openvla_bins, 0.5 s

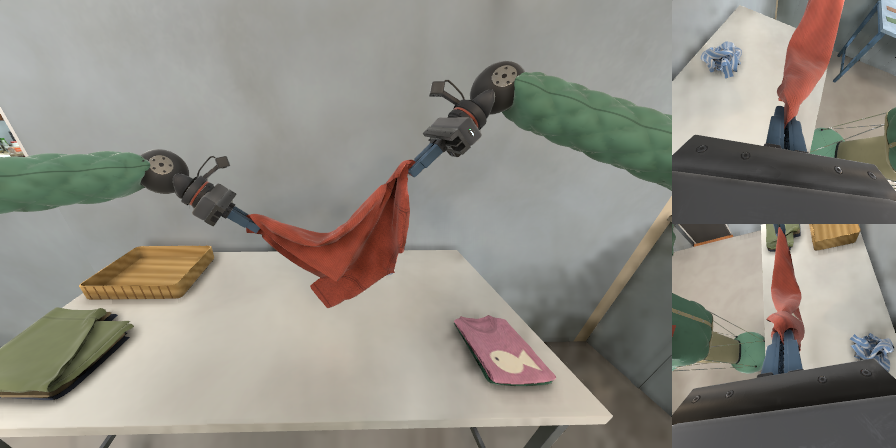R 168 -118 484, -68 69 25, -11 -43 90, 3. L -195 4 538, 75 53 40, 18 42 -89, 3. Base. Head 0 25. Camera 1457, 0 -90 -43

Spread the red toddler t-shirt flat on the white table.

93 90 112 127 101 123 3 164 183 152 134 143 98 10 128 128 128 128 128
